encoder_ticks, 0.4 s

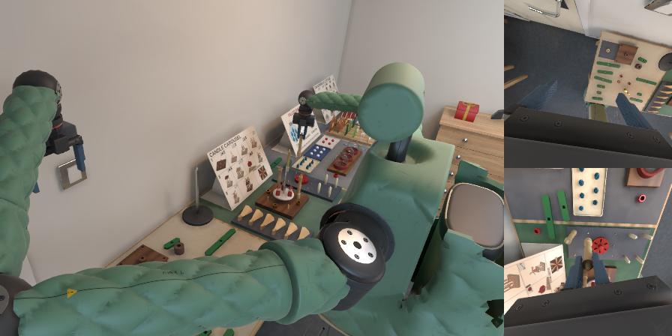R joints 67 88 -76 81 -89 80 -113, 621 -880 251, 0 0 -100, -96 -27 0, 18. L joints 109 59 -90 103 103 -103 45, 741 363 575, 0 0 -100, 0 -100 0, 110. Torso joints 771. Base. Camera -8 764 1051, 42 -75 -50, -85 -52 6
2808,3045,1182,2968,1030,2960,765,18,3291,2715,1020,3215,3223,874,2565,110,771,0,0,2048

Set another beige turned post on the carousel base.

2829,3060,1219,3035,1023,3019,844,0,3291,2715,1020,3215,3223,874,2565,110,771,0,0,2048
